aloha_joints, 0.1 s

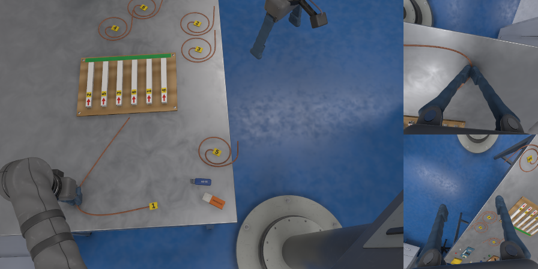R joints 87 39 -81 99 130 -121 101, 536 -180 200, 0 0 -100, 0 100 0, 124. L joints 63 48 -65 61 105 -102 3, 614 463 16, 0 0 -100, 63 77 0, 0. Camera 277 285 898, 26 -21 -94, -67 -74 -2
[1.098, 0.830, -1.138, 1.059, 1.824, -1.787, 0.046, 0.00, 1.517, 0.687, -1.406, 1.735, 2.272, -2.108, 1.766, 1.00]

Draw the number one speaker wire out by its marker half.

[1.093, 0.832, -1.137, 1.053, 1.819, -1.780, 0.036, 0.00, 1.517, 0.686, -1.407, 1.735, 2.272, -2.108, 1.767, 1.00]
